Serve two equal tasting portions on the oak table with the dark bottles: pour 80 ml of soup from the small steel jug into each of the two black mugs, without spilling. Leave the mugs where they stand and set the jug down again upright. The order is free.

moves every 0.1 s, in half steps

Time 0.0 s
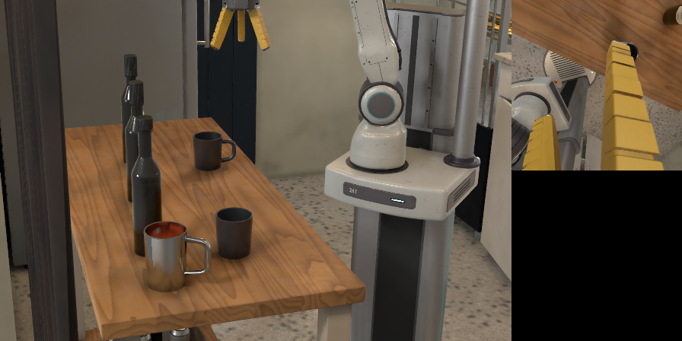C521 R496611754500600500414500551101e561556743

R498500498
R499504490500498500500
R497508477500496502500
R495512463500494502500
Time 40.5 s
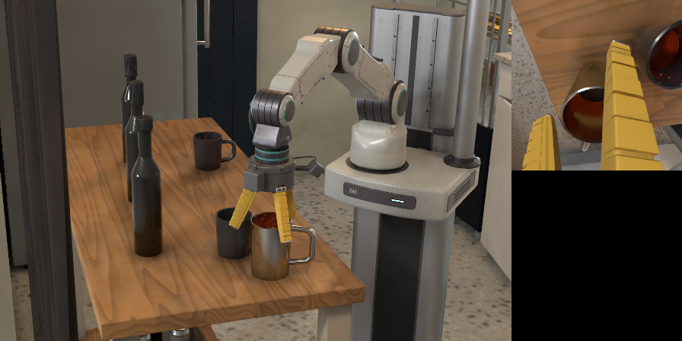C521 R511671621500600500462500592101e543595677

R500458502
R500438502
R500426502
R500424502
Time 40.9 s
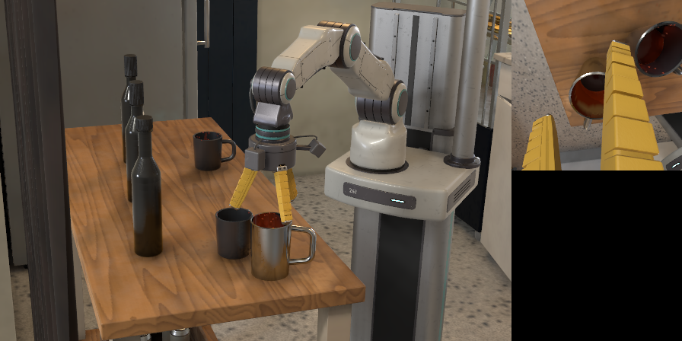C521 R511661621500600500462500592101e544592679

R500434502
R498450502
R498470502
hold
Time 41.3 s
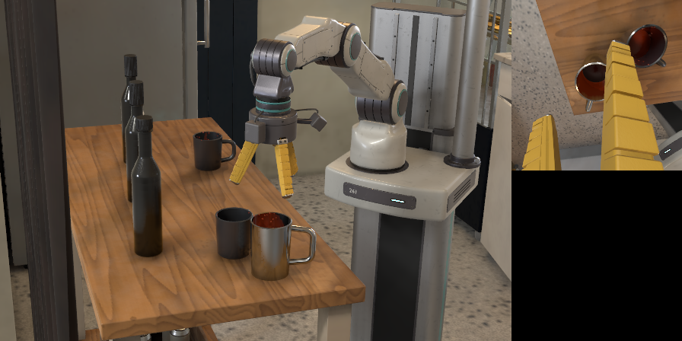C521 R511647621500600500462500592101e544592679

hold
hold
hold
hold
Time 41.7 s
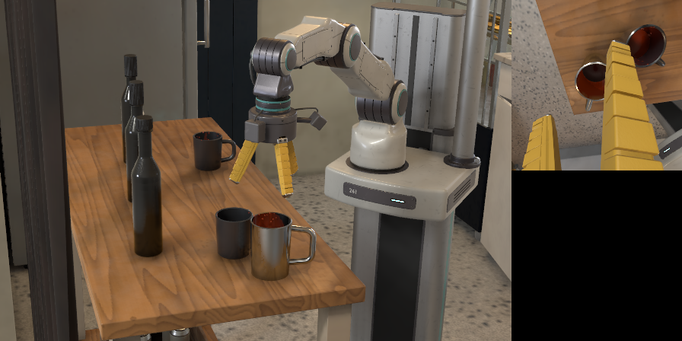C521 R511647621500600500462500592101e544593678

hold
hold
hold
hold
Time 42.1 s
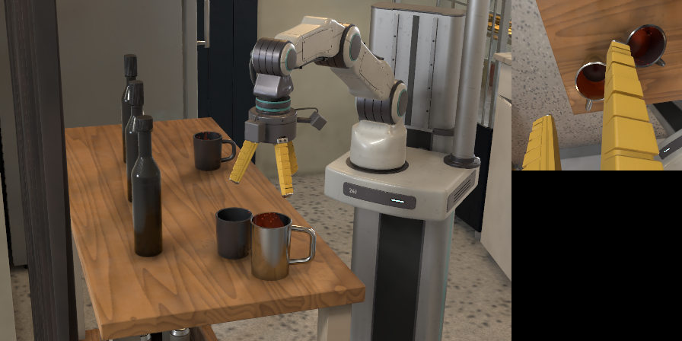C521 R511648621500600500462500592101e544593678

hold
hold
hold
hold
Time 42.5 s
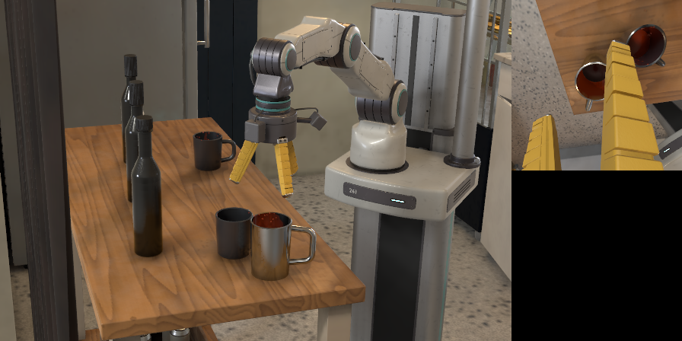C521 R511648621500600500462500592101e544593678

hold
hold
hold
hold
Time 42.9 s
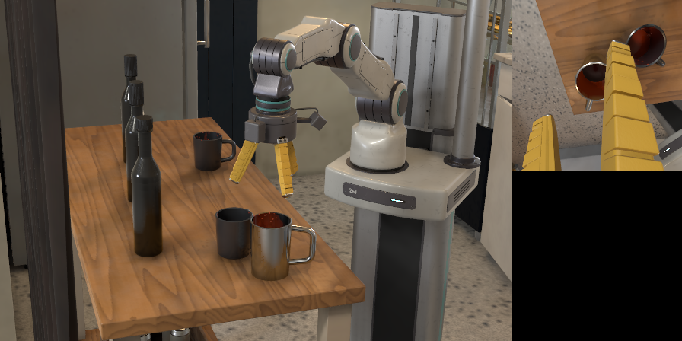C521 R511648621500600500462500592101e544593678

done
